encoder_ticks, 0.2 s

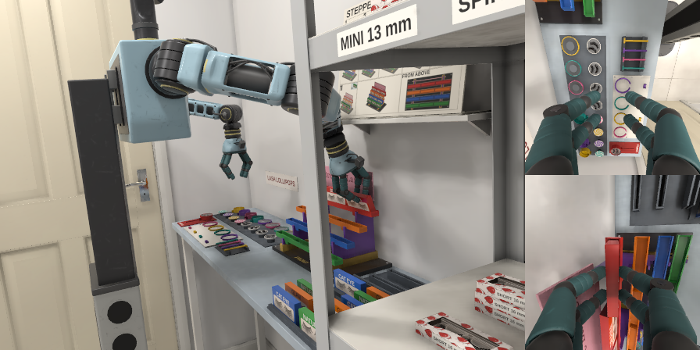R joints 70 42 -91 96 -126 66 62, 548 -171 205, 36 0 -93, -93 0 -36, 12, tips 19 -14 131, 19 14 131, -19 14 131, -19 -14 131. L joints 75 78 -94 126 -104 77 -130, 368 294 244, 1 0 -100, -100 -1 -1, 32, tips 19 24 131, 19 -24 132, -19 -25 132, -19 24 131. Torso joints 901. Base. Camera -145 -1118 451, 39 91 -14, 91 -41 -9
2842,2530,1009,3140,616,2796,2753,12,19,-14,131,19,14,131,-19,14,131,-19,-14,131,2900,2938,981,3479,865,2918,564,32,19,24,131,19,-24,132,-19,-25,132,-19,24,131,901,0,0,2048

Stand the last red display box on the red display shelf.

2840,2531,1005,3143,586,2782,2769,14,19,-15,130,19,16,131,-19,16,131,-19,-15,130,2900,2937,981,3478,865,2918,564,32,19,24,131,19,-24,132,-19,-24,132,-19,24,131,901,0,0,2048
